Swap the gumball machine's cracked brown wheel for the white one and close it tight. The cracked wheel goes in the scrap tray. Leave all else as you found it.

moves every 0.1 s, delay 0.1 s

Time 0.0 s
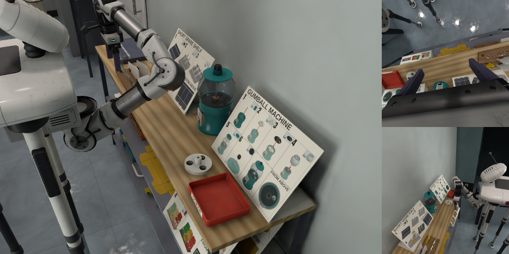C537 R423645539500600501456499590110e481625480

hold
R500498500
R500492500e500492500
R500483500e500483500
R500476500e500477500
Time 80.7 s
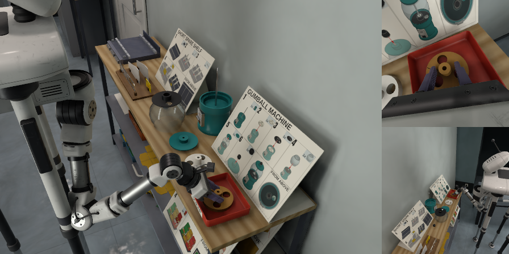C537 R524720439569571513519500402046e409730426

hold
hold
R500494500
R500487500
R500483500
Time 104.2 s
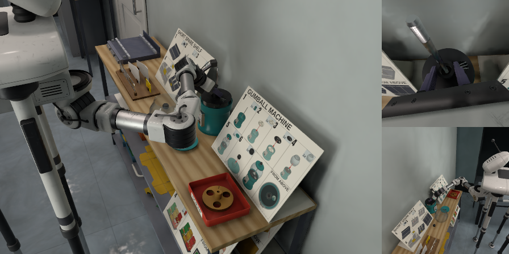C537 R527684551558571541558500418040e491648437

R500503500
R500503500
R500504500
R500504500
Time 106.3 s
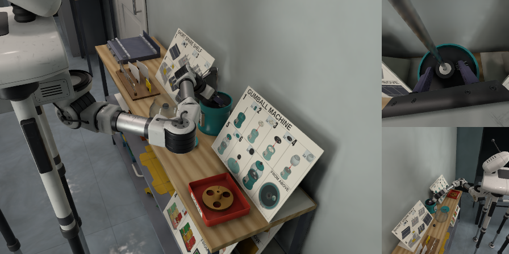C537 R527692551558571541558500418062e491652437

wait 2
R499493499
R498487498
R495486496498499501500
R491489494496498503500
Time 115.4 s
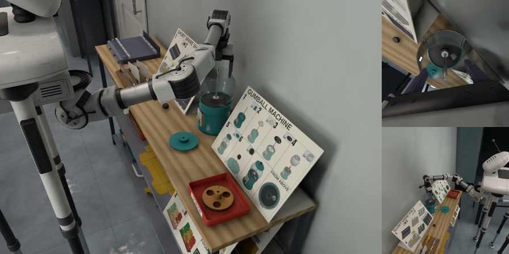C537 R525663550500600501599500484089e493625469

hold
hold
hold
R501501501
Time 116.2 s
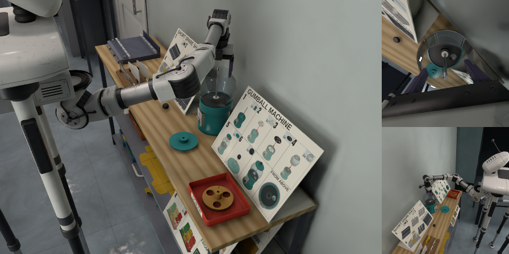C537 R525663550500600500599500484089e493624469

R499502499
R500506500
R500507500
R500508500
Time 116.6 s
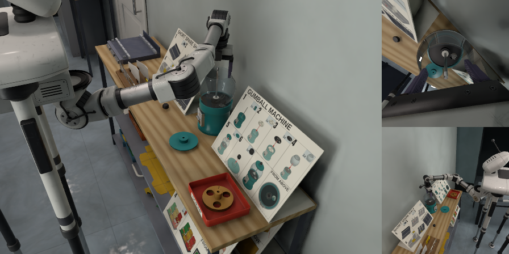C537 R525663550500600500599500484089e493625469

hold
hold
hold
R500501499
R500496500
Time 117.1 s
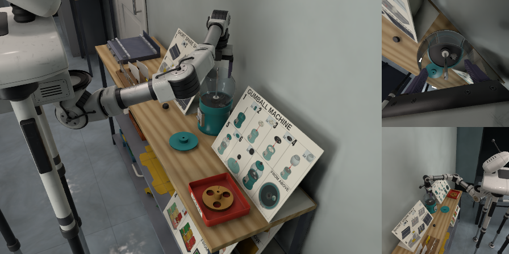C537 R525663550500600500599500484089e493625469

R501496501
R502497502
R502501502
R502503501
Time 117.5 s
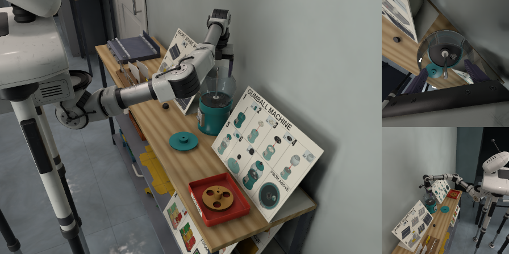C537 R525663551500600500599500484089e493625469

R500505500
R500507499
R500508500
hold
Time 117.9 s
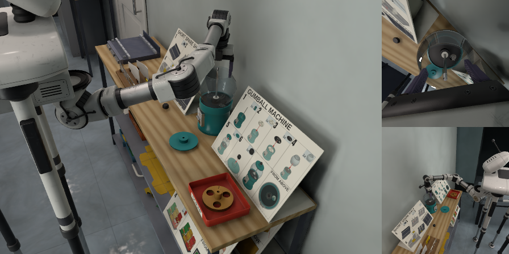C537 R525663551501600501599499484089e493625469

hold
R501501501
R501496500
R500496499
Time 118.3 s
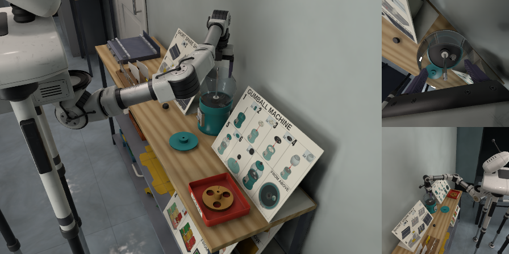C537 R526663551500600500599500484089e493625469

R499497497
R499500497
R500503499
R500506500
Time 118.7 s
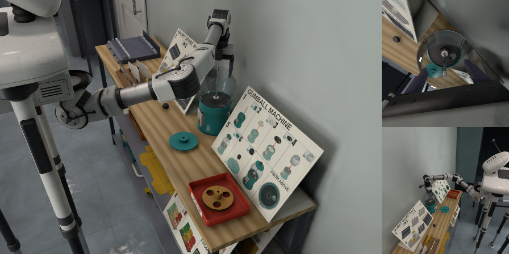C537 R525663550500600500599500484089e493625469

R500507500
R500507500
hold
hold
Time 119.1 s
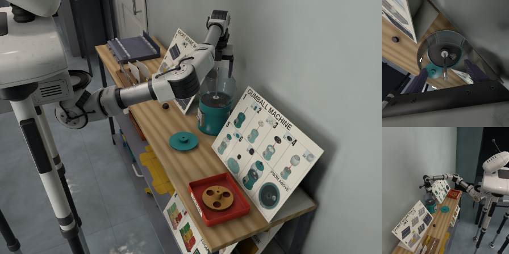C537 R525663550501600500599499484089e493625469

hold
R501501499
R500496499
R499495500
R498497502
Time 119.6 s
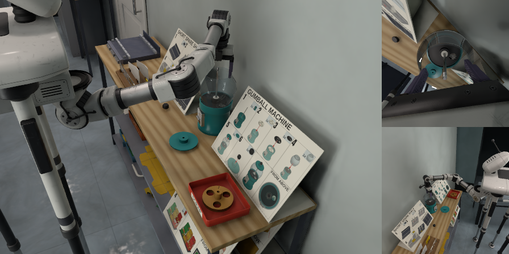C537 R525662550500600500599500484089e493624469

R498501502
R499503501
R500505500
R500507500
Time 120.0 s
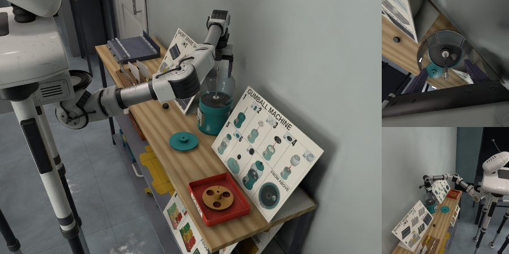C537 R525664551500600500599500484089e493625469

hold
hold
hold
R500499500500499500490
R500500500500499500490
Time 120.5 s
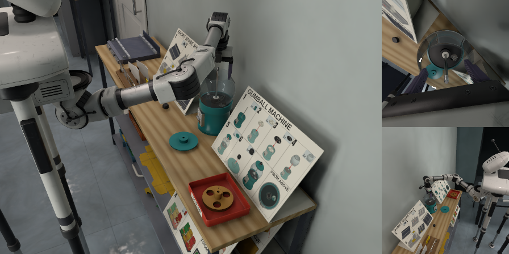C537 R525665551500600500599500485089e493626469

R500500500500500500490
hold
R499500500500500500495
hold
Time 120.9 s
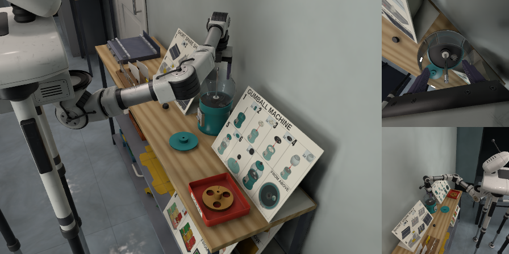C537 R525665551500600500599500485079e493626468

R500500500
hold
hold
hold
R500493500
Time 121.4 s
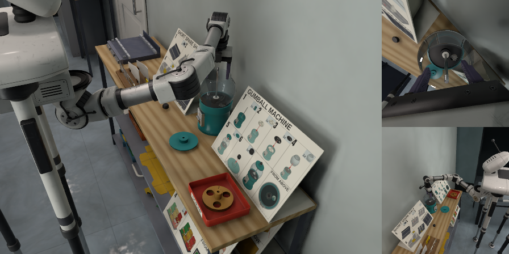C537 R525665551500600500599500485075e493626468

R500486500
R500482500
R498484499
R493482493500499500500
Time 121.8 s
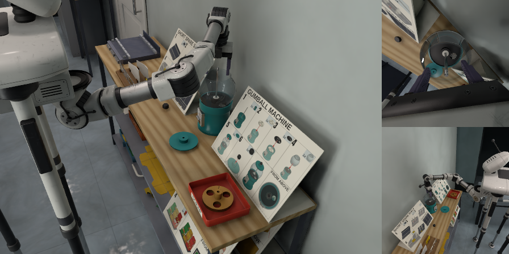C537 R524658550500600500599500485075e492623469

R485482486500498500500
R473490475500497500500
R464502467500497501486
R459510462500496501500e496507452
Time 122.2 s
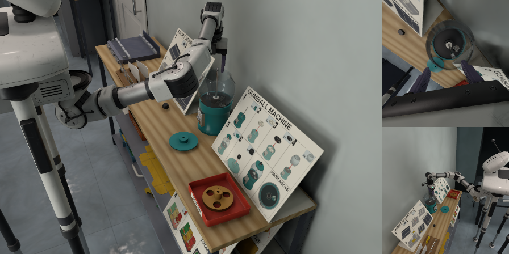C537 R515655541500600500599500489075e491620458

R457513461500496501500e494510453
R458520462500496501500
R461528465499497501500
R468539472499496501500
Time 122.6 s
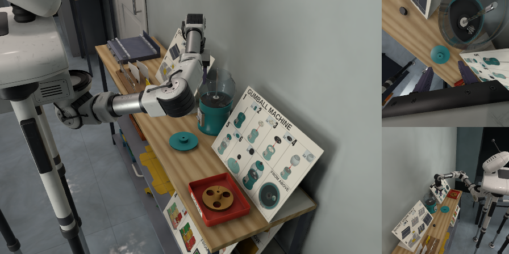C537 R496665525501600500600499495061e488625439

R476548478500496501500
R485555486500496501500
R491558492500496501500
R496559497500496501500
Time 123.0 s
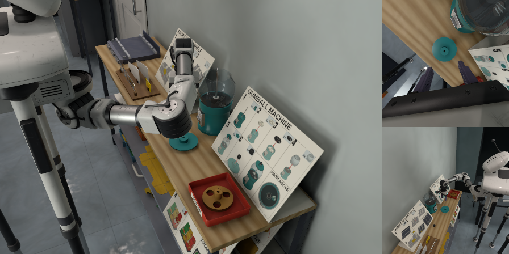C537 R491687519500600500600500500061e487636430

R498559499500497500500
R499556500500497500500
R500551500500497500500e502530501
R500539500e501523499
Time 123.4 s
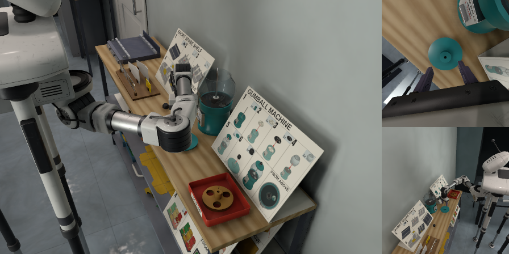C537 R491707520500600500600500504061e488647430

R500526500
R500512500
hold
hold
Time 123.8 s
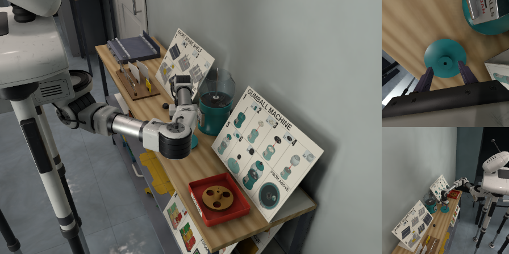C537 R491714520500600500600500504061e488651430

hold
R499504499
R499509499
R499515500
R500517500
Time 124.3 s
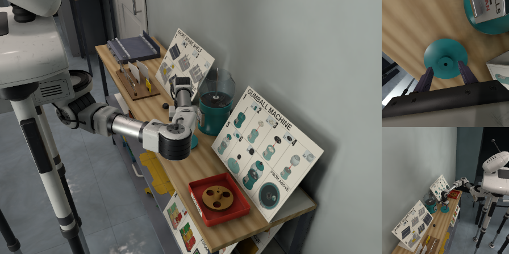C537 R491718519500600500600500504061e488653430

R500516500
R500512500
R500507500
hold
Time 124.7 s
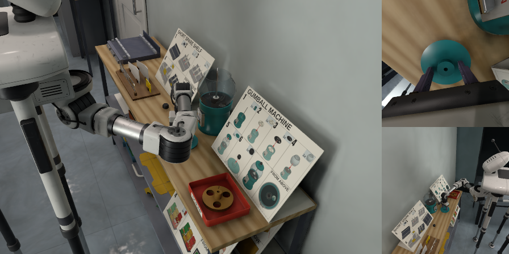C537 R491722519500600500600500504061e488655430

hold
R500499500500499500460
R500500500500499500460
R500500500500500500460
R500500500500500500460
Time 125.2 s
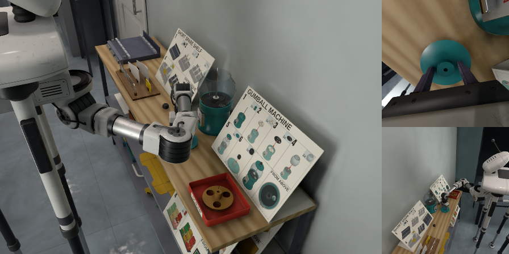C537 R491723519500600500600500505038e488655430

R500500500500500500462
hold
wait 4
R500492500
R500483500
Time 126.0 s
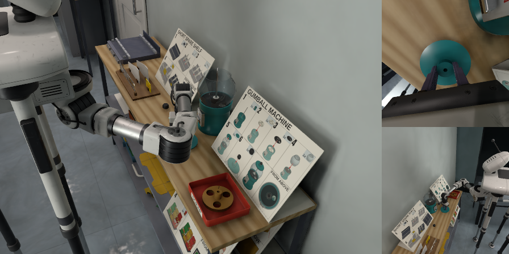C537 R491722519500600500600500505037e488655430

R500469501500501500500
R500457500500503500500
R500447500500503500500e499475499
R501443500500503500500e499476501
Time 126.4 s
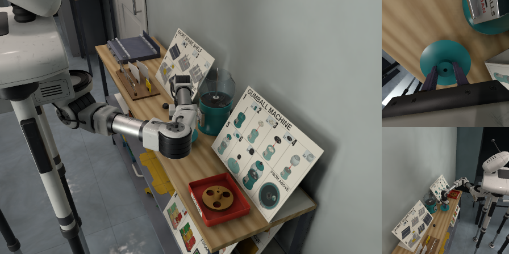C537 R491706519500600500600500502037e488646429

R501441501500503500500e499473504
R502441502500504500500
R505442505500503500500
R509443508500503500500
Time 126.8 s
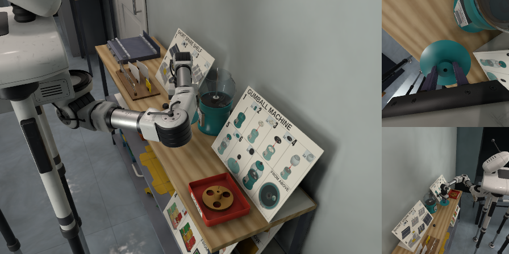C537 R491685520500600500600500498037e487635431

R514445513500503500500
R519448517500503500500
R525453522500503500500
R529457525500504500500
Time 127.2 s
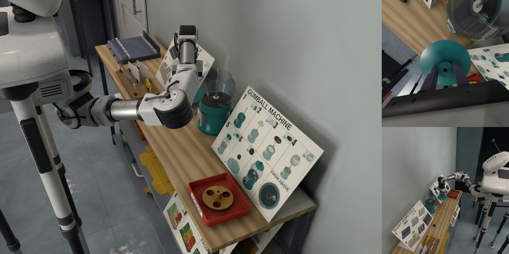C537 R497662525500600500600500494037e488624440

R534462529500504499500
R536467532500503499500
R538471534500503499500
R538474533500503499500
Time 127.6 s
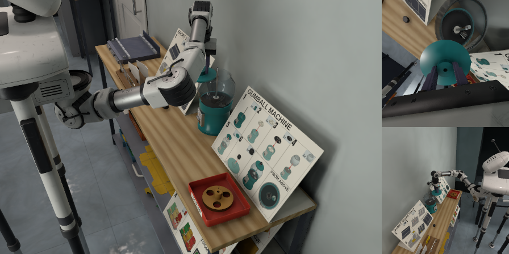C537 R511647538499600500599501490037e489616457

R534481530500503499500
R528490524500502499500
R519504516500502499500
R510515508
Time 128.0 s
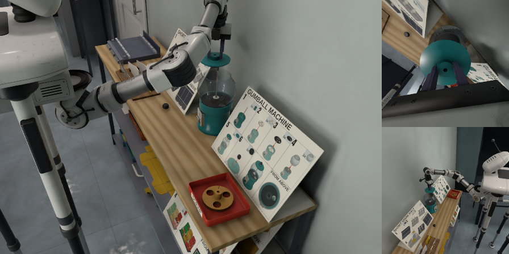C537 R523641549499600500599501486037e489614473

R504519502
R501514500
R500507499
hold
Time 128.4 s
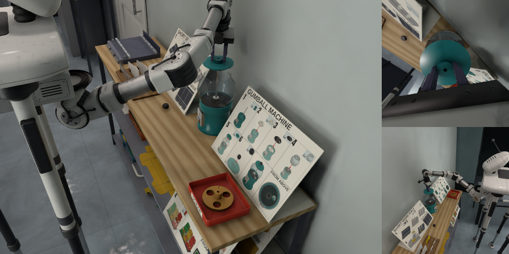C537 R525647550500600500599500485037e490617472

R500500500
hold
R500501500
R500504500
R500508500
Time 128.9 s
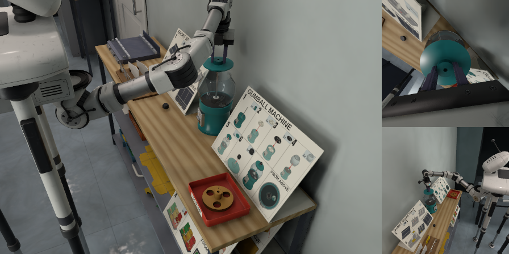C537 R525648550500600500599500485037e490618472

R500507500
R500505500
R500503500
R500503500
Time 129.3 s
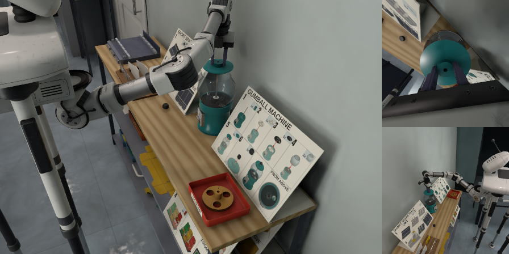C537 R525651550500600500599500485037e491619471

R500503500
R500504500
hold
hold
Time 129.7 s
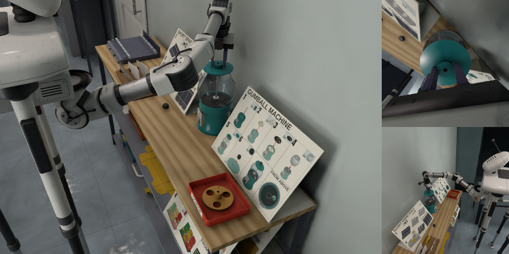C537 R525652550500600500599500485037e491620471

hold
R500503500
R500508500
R500513500
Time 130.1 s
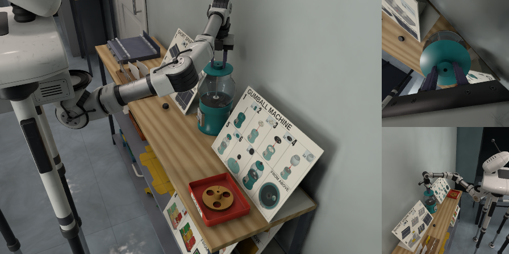C537 R525654550500600500599500485037e491620471

R500514500
R499513500
R499510500
R500505499
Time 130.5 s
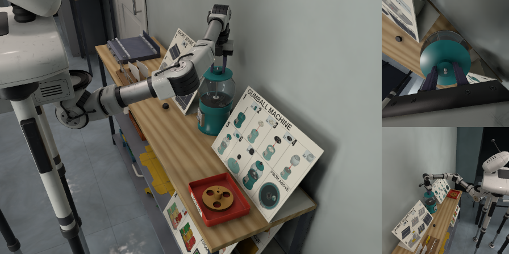C537 R525659550500600500599501485037e492623469

R500502499
hold
hold
R500502500500500499523
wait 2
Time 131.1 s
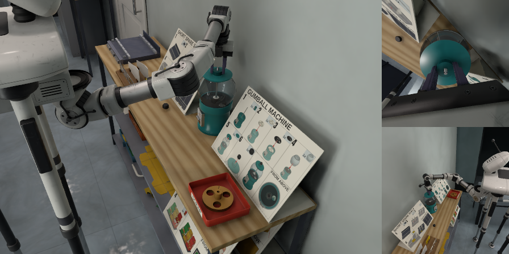C537 R525659550500600500599500485037e492623469

hold
hold
R500500500
hold
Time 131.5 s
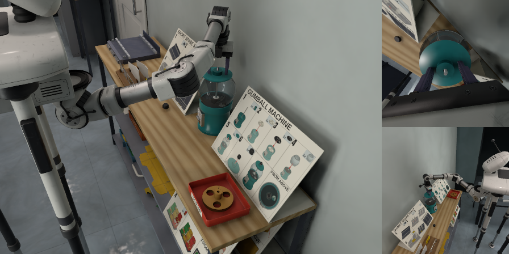C537 R525660550500600500599500485060e492623469

hold
R500493500
R500486500
R500483500
R499483501500499500500
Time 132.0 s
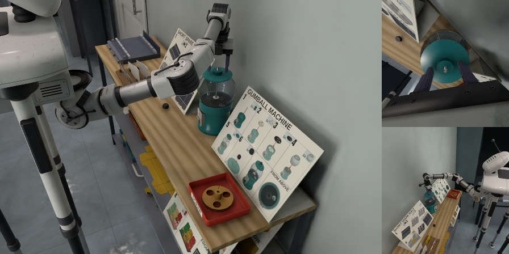C537 R525655550500600500599500485060e492621470

R497482502500496500500
R492481505500492500500
R482490512500488500500
R471503518499485501500
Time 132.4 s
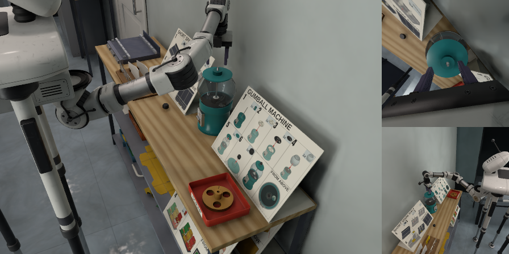C537 R521649553501600500600499495060e490618472

R464514523499483501500
R461518524500482500490
R460519525501481500500
R460519525500481500500
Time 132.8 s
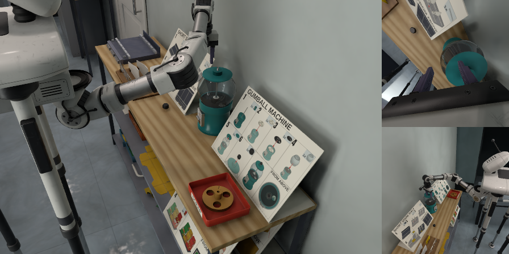C537 R504656563501600500597499524060e491621476

R460520525500481501500
R460522525500481501500
R462524523500481501500
R463527522500481500500
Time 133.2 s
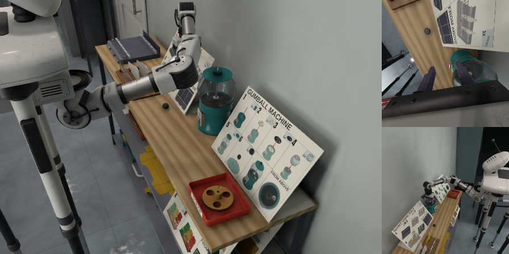C537 R490664572500600500589500546050e491625484

R465531521500481500500
R467534520500481500500
R472537518500481501500
R475541516500481501500e500524518
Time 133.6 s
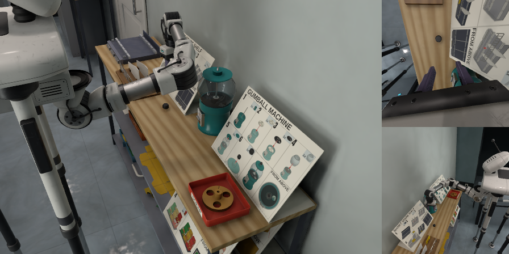C537 R475680581500600500571500571050e491632492

R479544513500481500500e501528513
R482546510501481500500e501527510
R488548507500481500500
R491548505500482500500
